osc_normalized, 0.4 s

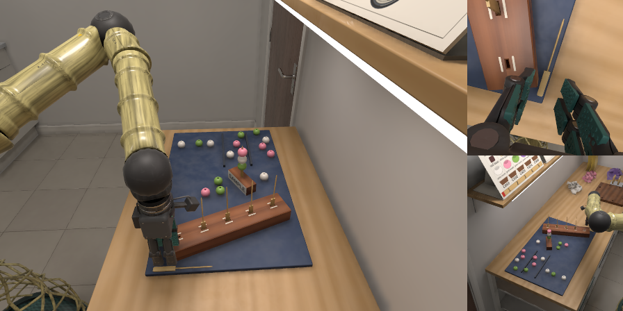R 184 -658 92, -1 0 -100, -94 -34 1, 40. Base. Camera -141 -918 647, 77 23 -59, 29 -96 0

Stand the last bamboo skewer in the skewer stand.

[0.029, -0.081, -0.054, 0.000, 0.000, 0.000, 0.29, 0.000, 0.000, 0.000]
